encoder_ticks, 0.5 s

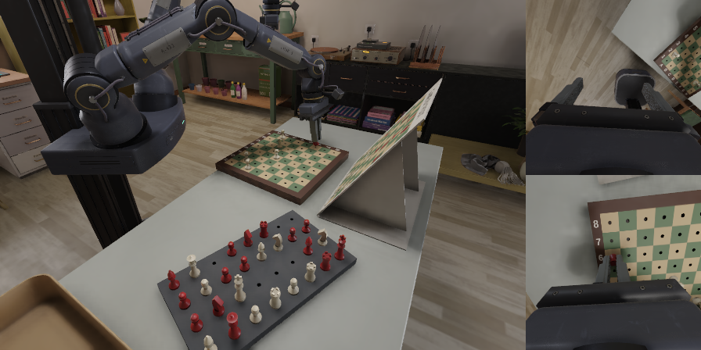R joints -22 74 -11 51 -20 58 65, 648 -30 66, 14 -10 -99, -60 -80 0, 11. L joints 1 24 -3 79 -19 76 0, 504 309 289, 0 0 -100, 0 -100 0, 110. Torso joints 507. Base. Camera 492 -877 468, -3 84 -55, 100 2 -2
1793,2887,1923,2623,1825,2712,2789,11,2064,2322,2014,2945,1828,2917,2052,110,507,0,0,2048

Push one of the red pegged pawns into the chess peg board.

1801,2912,1921,2615,1825,2692,2792,0,2064,2324,2014,2943,1828,2918,2052,110,507,0,0,2048
